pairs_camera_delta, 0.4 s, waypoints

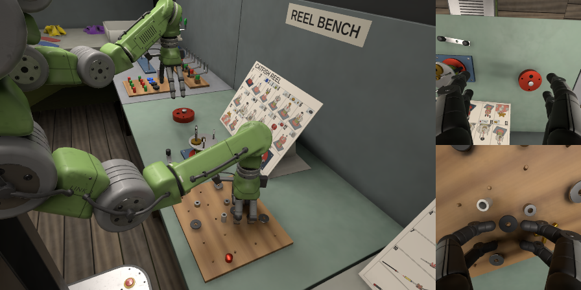R 67 191 735, -6 82 57, -2 -57 82, 37, tips 19 -26 131, 18 26 131, -18 26 131, -18 -26 131. L -174 -220 973, -5 82 57, -43 -53 72, 126, tips 18 74 147, 18 -74 147, -18 -74 147, -18 74 147. Base. Camera 588, 6 -82 -57

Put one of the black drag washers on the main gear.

R: position x=+1 y=+1 z=+0 rotation rx=+0.2 ry=+0.1 rz=+0.1 grip=-13 thumb thumb_x=+0 thumb_y=+7 thumb_z=+0 index index_x=+0 index_y=-7 index_z=+0 middle middle_x=+0 middle_y=-7 middle_z=+0 ring ring_x=+0 ring_y=+7 ring_z=+0 | L: position x=+0 y=+0 z=+0 | base forward=+0 left=+0 turn_left=+0.0
